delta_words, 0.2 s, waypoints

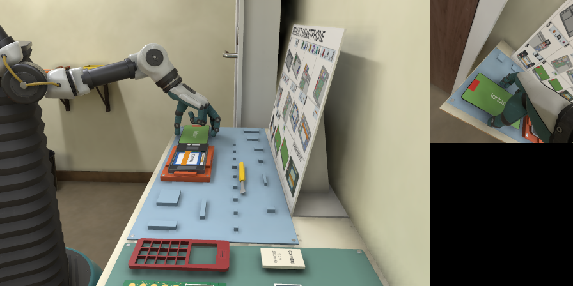R -54 292 920, 0 100 0, 100 0 -2, 85, tips 15 -3 124, 24 97 125, 6 97 125, -10 40 66, -22 39 59. Base. Camera 1132, 0 34 94, 100 0 0

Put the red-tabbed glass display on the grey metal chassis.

R down 2 tipaway 0 close 10t500505500i500494500m500494500r500500500l501500500 B501500500
